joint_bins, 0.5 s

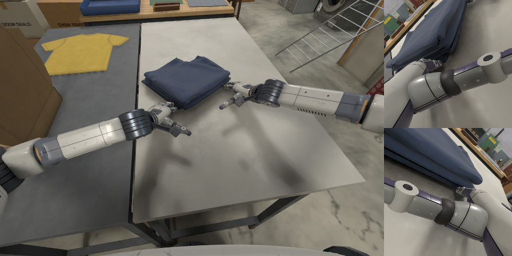R joints 79 49 -100 91 41 -30 53, 667 -213 -7, 22 8 -97, 92 32 23, 96, tips 122 1 32, 22 135 106, 4 139 114, -16 133 108, -36 119 90. L joints 56 39 -77 113 22 -64 61, 551 71 -9, 18 -6 -98, -93 32 -19, 96, tips 122 -2 32, 24 -131 110, 7 -143 110, -15 -134 108, -35 -118 91. Torso joints 612. Base. Head -3 52. Camera 125 -4 517, 62 -3 -78, -5 -100 0

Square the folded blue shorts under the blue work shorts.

133 121 118 100 153 154 103 255 128 128 128 133 129 128 128 128 128 128 128 128 128 128 128 130 110 126 118 121 122 132 255 128 128 128 128 128 128 121 132 132 128 128 128 128 128 128 128 128 128 128 128 128
